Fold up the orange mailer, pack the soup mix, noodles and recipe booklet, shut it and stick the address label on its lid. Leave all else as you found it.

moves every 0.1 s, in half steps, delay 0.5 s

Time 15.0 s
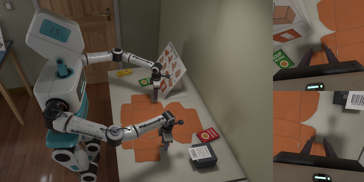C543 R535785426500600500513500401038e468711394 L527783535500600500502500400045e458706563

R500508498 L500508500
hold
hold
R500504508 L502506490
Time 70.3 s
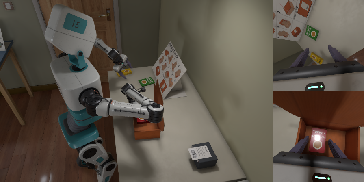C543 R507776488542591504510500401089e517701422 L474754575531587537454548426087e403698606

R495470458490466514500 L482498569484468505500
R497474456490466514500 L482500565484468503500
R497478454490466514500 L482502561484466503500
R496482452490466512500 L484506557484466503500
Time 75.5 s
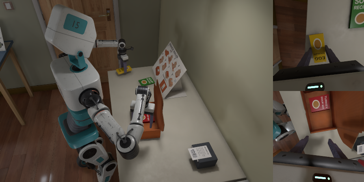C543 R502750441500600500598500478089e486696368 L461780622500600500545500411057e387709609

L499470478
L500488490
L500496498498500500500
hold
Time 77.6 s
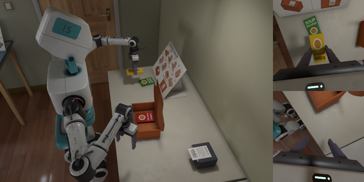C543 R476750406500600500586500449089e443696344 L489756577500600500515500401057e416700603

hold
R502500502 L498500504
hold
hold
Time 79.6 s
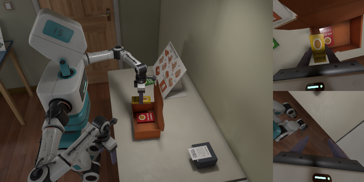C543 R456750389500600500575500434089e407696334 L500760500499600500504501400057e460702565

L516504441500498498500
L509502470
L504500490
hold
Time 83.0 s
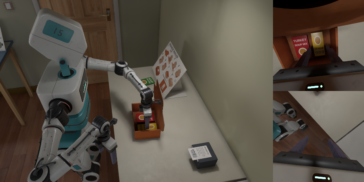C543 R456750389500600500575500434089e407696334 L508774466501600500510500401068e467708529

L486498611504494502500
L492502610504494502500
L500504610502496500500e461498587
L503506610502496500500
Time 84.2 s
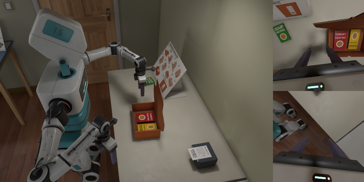C543 R456751389500600500575500434089e406695334 L501758525502600506521505402068e451701579

L521498607500494500500
L519500607498492500500
L517502606496490500500
L513512600496490502500
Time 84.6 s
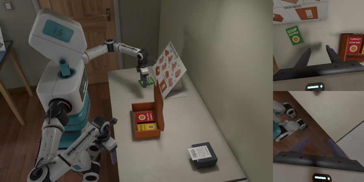C543 R456751389500600500575500434089e406696334 L505759549503600505524505403068e442701589

L506540578496488502500
L504568550496488502500
L501568524498492502500
L500550506
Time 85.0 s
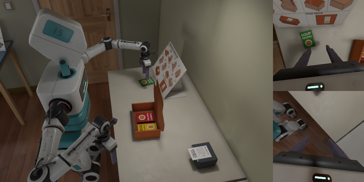C543 R456750389500600500575500434089e406696334 L510759573503600504529503404068e437700593

L500526500
hold
hold
hold
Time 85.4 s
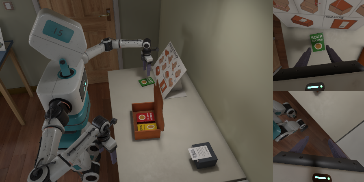C543 R456750389500600500575500434089e406696334 L511768591500600500537500407068e436703593

L500506498500500500540
L500514498500500500540
L500520496500502500540e498500500
L500524496500502500536
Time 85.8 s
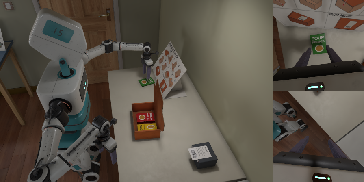C543 R456750389500600500575500434089e407696334 L511775591500600500539500408068e436706593

L500536498
L500548500
L500550500
L500544500
L500532500
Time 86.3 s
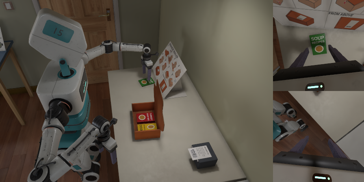C543 R456750389500600500575500434089e407696334 L511777591500600500538500408100e436706593

L500518500
L500506500
hold
hold
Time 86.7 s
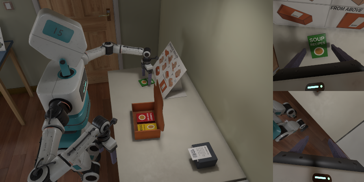C543 R456750389500600500575500434089e407696334 L511787591500600500538500407114e437710592

L500500500500500500468
hold
hold
hold
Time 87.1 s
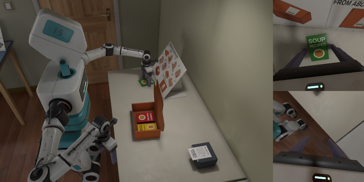C543 R456750389500600500575500434089e407696334 L511791591500600500538500407114e437712591

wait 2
L500500500500500500496
hold
L500488500
L500470500
L500444498
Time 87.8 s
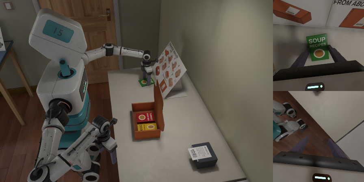C543 R456750389500600500575500434089e407696334 L511791591500600500538500407085e437712591

L498420496500502500500
L489412480500504500500e490462514
L477418457500508502500
L468434435500510502500
L465450419500510500500
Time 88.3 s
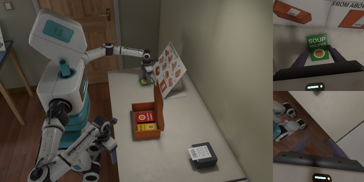C543 R456750389500600500575500434089e407696334 L511788591500600500538500407084e437711592

L467464407500510500500
L469474401498508502500
L475482397498508502500
L481488397498508502500e527496481
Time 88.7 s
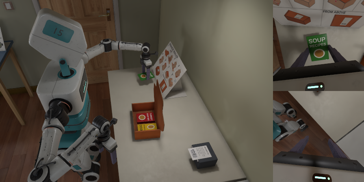C543 R456751389500600500575500434089e407696334 L509770586500600500535500406084e434703595

L485494394498508502500e537496473
L491500394498508500500e545500465
L497502394498508500500
L501504394498508500500
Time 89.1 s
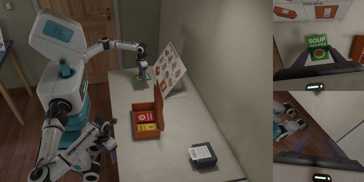C543 R456750389500600500575500434089e407696334 L501762566501600501528501404084e433702596

L505506394500508500500
L509508394500506500500
L513508396498506500500
L517506395498506500500e546498427
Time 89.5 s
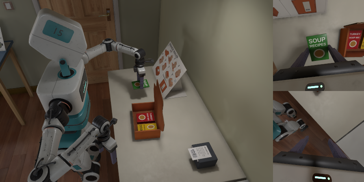C543 R456751389500600500575500434089e407696334 L498760543500600501522501402084e440701590

L519506395498506498500
L523504397500506498500
L521506415500506500500
L516502443
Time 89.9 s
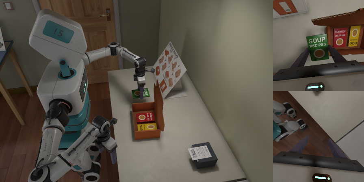C543 R456750389500600500575500434089e407696334 L499761519500600501516501401084e452703577

L507500474
L502500492
hold
hold
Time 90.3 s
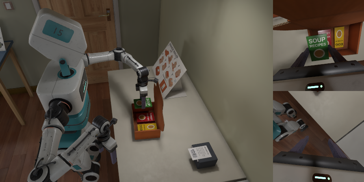C543 R456750389500600500575500434089e407696334 L503763496499600500512501401084e462703558

hold
hold
hold
hold
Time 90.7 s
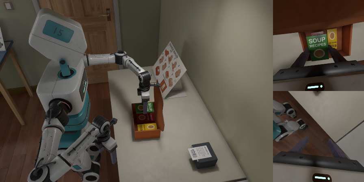C543 R456750389500600500575500434089e407696334 L505763488500600500510500401084e465703551

L502500502
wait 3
L504524500
L508550500
L508566498
L506568500e496526498
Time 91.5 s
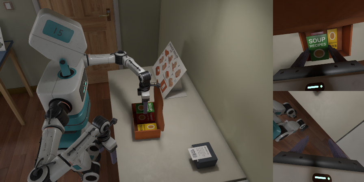C543 R456750389500600500575500434089e407696334 L505763488500600500510500401084e465703551

L504562500500500498500
L504550500
L502536500
L500524500
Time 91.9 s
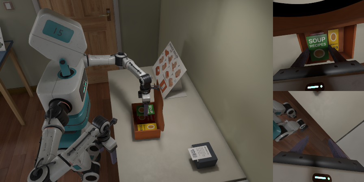C543 R456750389500600500575500434089e407696334 L506771488499600500510500401084e465706550

hold
L500504500
hold
hold
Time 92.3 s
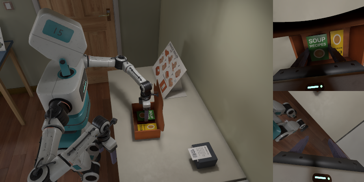C543 R456750389500600500575500434089e407696334 L507784488500600500510500401084e464712549

R500500500500500500460 L500502500500500500511
R500500500500500500460
R500500500500500500460
R502500500500500500460
R500500500500500500460
R500500500500500500460
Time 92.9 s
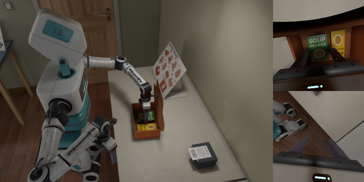C543 R456750389500600500575500434089e406696334 L507786488500600500510500401084e464713549

R500500500500500500460
R500500500500500500460
hold
hold
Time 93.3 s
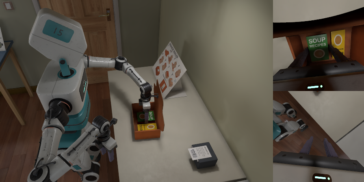C543 R456750389500600500575500434049e406696334 L507786488500600500510500401095e464714549

R519494517502496498500 L500486502
R554484546506488496500 L498466500
R576474566506482496500 L494440500
R580470571506480496500 L488418498
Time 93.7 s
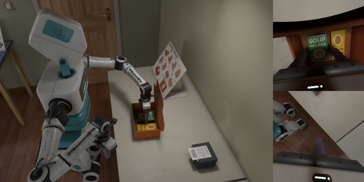C543 R456750389500600500575500434000e406696334 L507786488500600500510500401095e464714549

R578464572506480494500 L482412503500506498500e503456516
R574460572506480494500 L478422509502518496500e499458522
R572458572504480494500 L471438523504528494500e493468532
R570454572504480494500 L463454539506534492500e484478551
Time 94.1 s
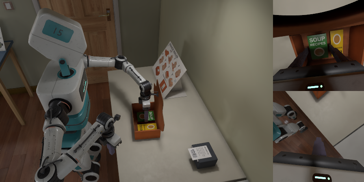C543 R463748396502600503579500438000e414694335 L507781488500600500510500401095e464712550

R568450572504480492500 L456466557504536492500e474484567
R564448572504482492500 L446474574504536494500e463486581
R562446572502482494500e554466566 L441480584506534496500e449488588
R560442572500480494500e550460572 L441482588506534496500
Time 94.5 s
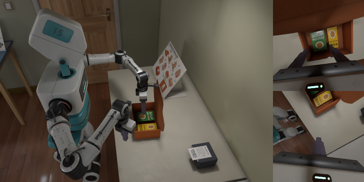C543 R481740412504600507587500451000e436689344 L502763489503600501501501400095e464703553

R556440572500480492500 L445482590504534498500
R554440572500480492500 L451482590504536498500
R556440572500480494500 L461480585504536500500
R556440572500480494500 L476476575504536502500
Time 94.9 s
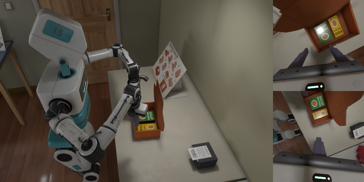C543 R495729428507599510594497465000e452683357 L492755503510599502474505404095e458699568

R556444574500480492500 L494476560504538504500
R558448576500480492500 L513474544504538504500
R560464576500478494500 L533474529504538504500
R560494572502474494500 L548472514504538506500
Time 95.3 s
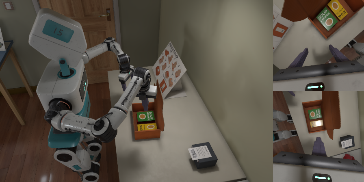C543 R508715444509599511598493480000e462675375 L480751523515599502449509414095e443697588

R546526555504476494500 L562472498504538506500
R525550525502488494500e508522508 L576474484504538506500
R512550506502496496500e507522480 L585474475504536506500
R506534498 L591474467502536506500
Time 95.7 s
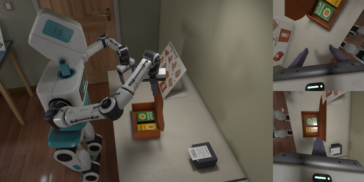C543 R521703461511599512599490496000e468668398 L480745535513599500427510433095e432696596

R496520498 L595476463502534506500
R478512497 L597476459502532506500e561468408
R466514497 L585480461502528504500
R464518497 L565486470502522502500
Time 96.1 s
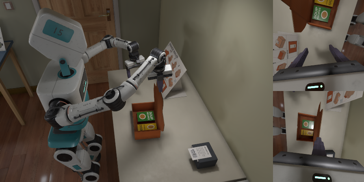C543 R528710471512598515599487510000e470669413 L495739534507600500410507457095e441694590

R464524497 L541494483500512500500
R464532497e501508468 L520498495500504498500
R466542497 L508500500
R468552497
